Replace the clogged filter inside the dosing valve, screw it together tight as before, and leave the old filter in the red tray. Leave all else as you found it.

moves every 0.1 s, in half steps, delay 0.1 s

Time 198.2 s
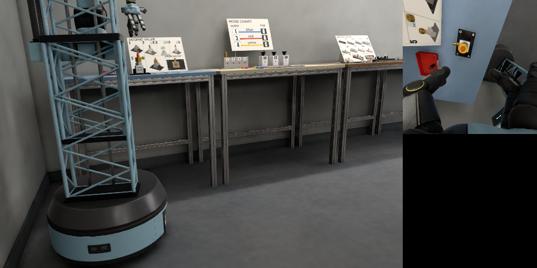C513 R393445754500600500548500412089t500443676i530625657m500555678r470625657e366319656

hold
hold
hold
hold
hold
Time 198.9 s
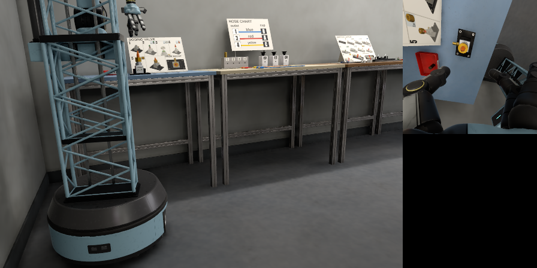C513 R393445754500600500548500412089t500443676i530625657m500555678r470625657e366319656

done
